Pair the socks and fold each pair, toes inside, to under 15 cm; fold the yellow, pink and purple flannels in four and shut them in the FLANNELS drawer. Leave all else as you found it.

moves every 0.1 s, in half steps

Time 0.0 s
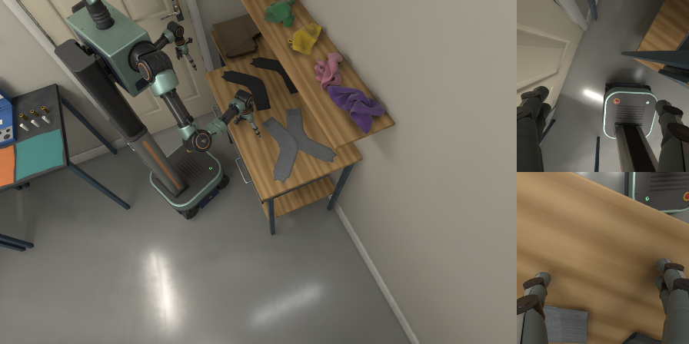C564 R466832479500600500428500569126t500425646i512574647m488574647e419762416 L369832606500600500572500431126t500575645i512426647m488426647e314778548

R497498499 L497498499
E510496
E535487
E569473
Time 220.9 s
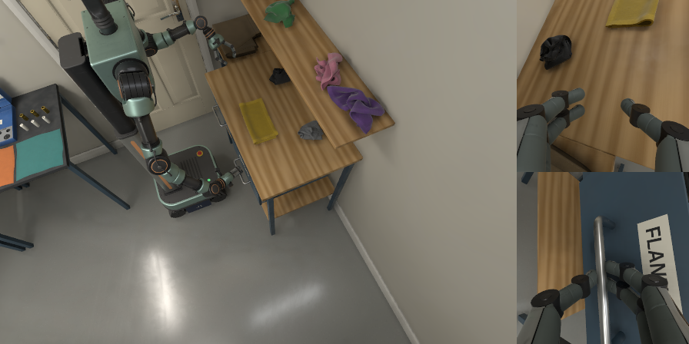C564 R449867430551553568555419521004t500487645i512510647m488506647e375770399 L440807582555574463421533449044t500531645i512470647m488470646e332772577

R433496474
R434496476
R436496477
R436496477
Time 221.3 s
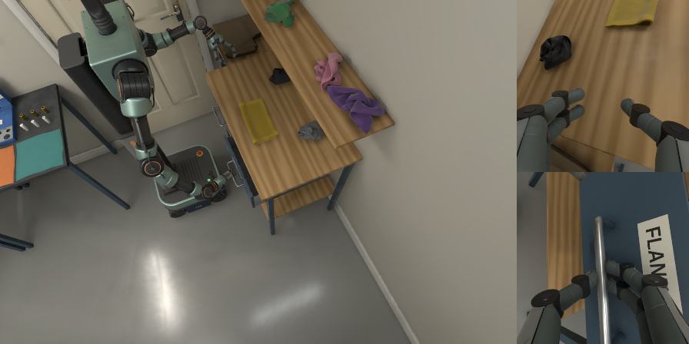C564 R440867426551553568555419521003t500487645i512510647m488506647e369769396 L440807582555574463421533449044t500531645i512470647m488470646e332772577

R436496477
R436496477
R436496477
R433496478
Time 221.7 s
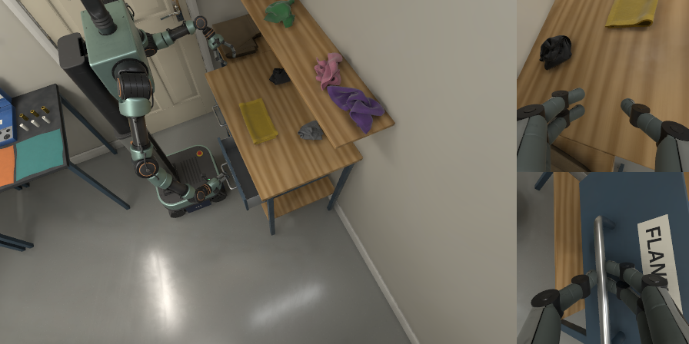C564 R431867423552553568555419521004t500487645i512510647m488506647e364767393 L440807582555574463421533449044t500531645i512470647m488470646e332772577

R433496478
R433496478
R435496479
R433496478
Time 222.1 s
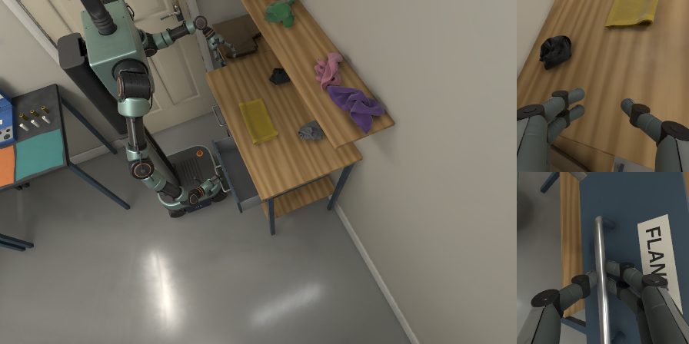C564 R423867419552553568555419521003t500488645i512510647m488506647e360765392 L440807582555574463421533449044t500531645i512470647m488470646e332772577

R433496480
R433496480
R433496480
R433496480
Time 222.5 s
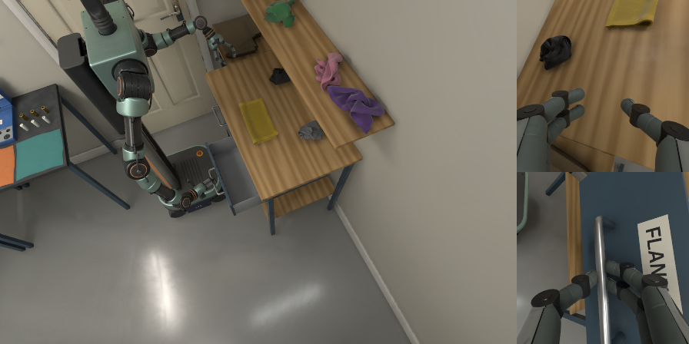C564 R414867416552552568555419521003t500488645i512510647m488506647e356763390 L440807582555574463421533449044t500531645i512470647m488470646e332772577

R436496482
R449496489
R464496494
hold
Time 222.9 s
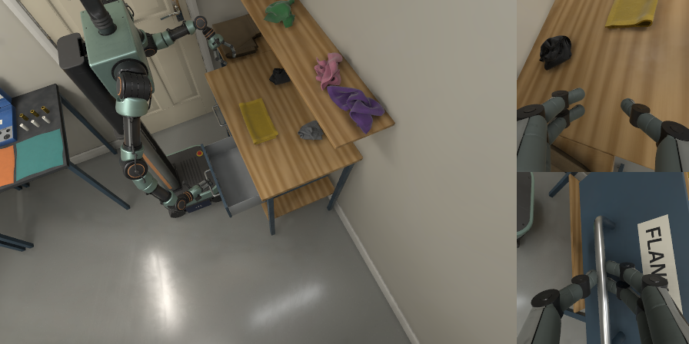C564 R409867414552552568555419521003t500488645i512510647m488506646e354762390 L440807582555574463421533449044t500531645i512470647m488470646e332772577

hold
R469496497
R464496494
R458496492
R460496493
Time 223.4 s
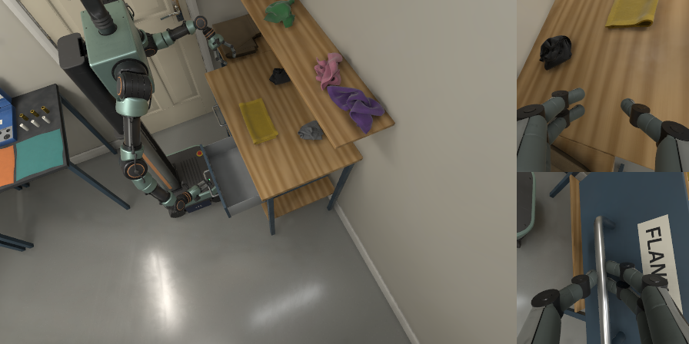C564 R408867413552552568555419521003t500488645i512510647m488506647e354762390 L440807582555574463421533449044t500531645i512470647m488470646e332772577

R464496494
hold
hold
hold
R462496494
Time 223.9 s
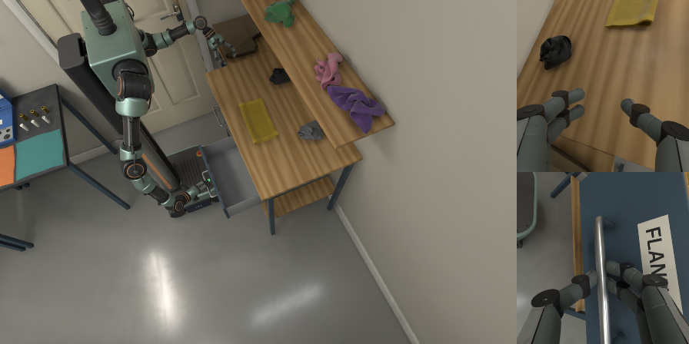C564 R406867413552552568555419521003t500488645i512510647m488506646e353762390 L440807582555574463421533449044t500531645i512470647m488470646e332772577

R450496489
R441496486
R441496486
R440496488
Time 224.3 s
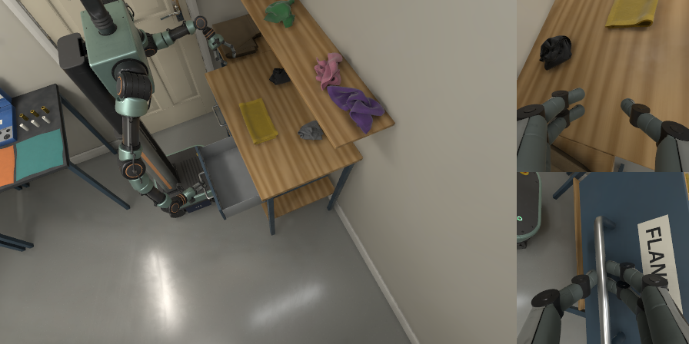C564 R401867410552552568555419521003t500488645i512510647m488506647e352761390 L440807582555574463421533449044t500531645i512470647m488470646e332772577

R442496488
R442496488
R442496488
R454496493
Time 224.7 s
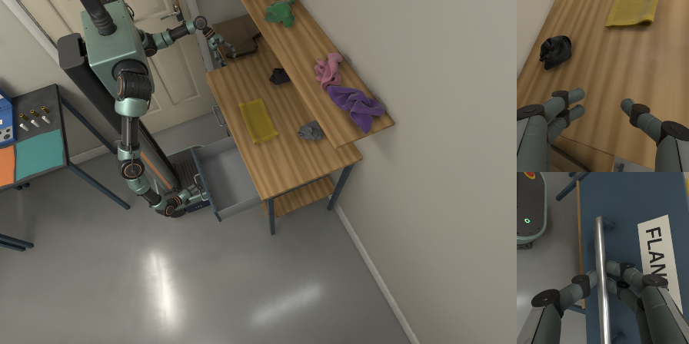C564 R395867408552552568555419521003t500488645i512510647m488506647e351761390 L440807582555574463421533449044t500531645i512470647m488470646e332772577

hold
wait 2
R477496499t500510495i500490496m500492496
R481496499t500499500i500499500m500499500
R485496501t500498500i500501500m500501500
